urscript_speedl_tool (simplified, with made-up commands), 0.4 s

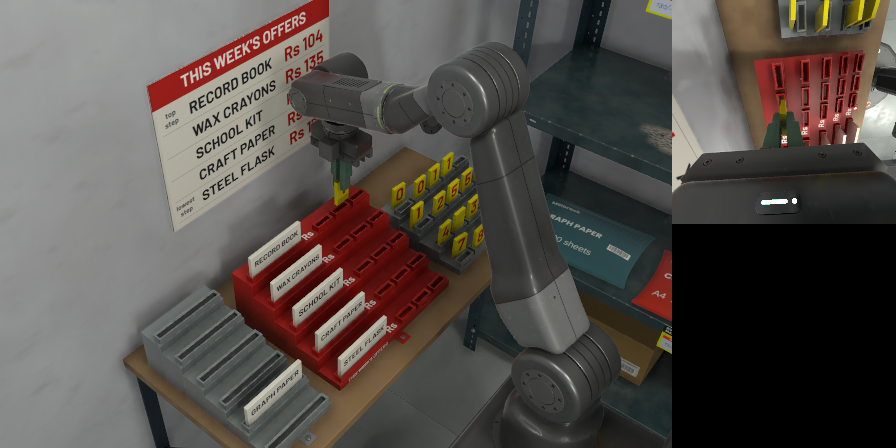R 10 924 1156, 1 100 0, 76 -1 -66, 7. Base. Camera 1129, 0 67 75, 100 0 0

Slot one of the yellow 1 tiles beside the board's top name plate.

speedl(in_tool([-0.113, -0.008, 0.022, 0.00, 0.00, 0.00]), a=5)
rq_move(255)
set_base([0.000, 0.000, 0.000])
